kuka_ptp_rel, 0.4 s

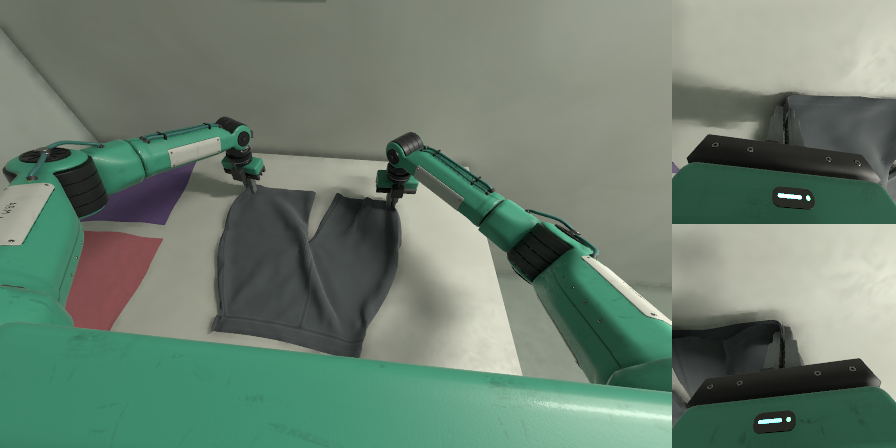R joints 56 16 -64 65 54 -89 39, 688 -106 820, 0 0 -100, 5 -100 0, 4. L joints 72 37 -94 62 84 -70 16, 708 340 819, -1 0 -100, -19 -98 0, 4. Torso joints 701. Base. Head 6 54. Camera 129 9 1481, 57 6 -82, 10 -100 0

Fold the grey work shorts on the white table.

R: PTP_REL {A1 0.29, A2 1.29, A3 -0.10, A4 1.00, A5 0.81, A6 -0.36, A7 3.67}
R: GRIP(1.5)
L: PTP_REL {A1 0.19, A2 0.85, A3 0.66, A4 -0.39, A5 0.47, A6 -0.60, A7 1.78}
L: GRIP(5.3)
SET_torso({t1 1.7})
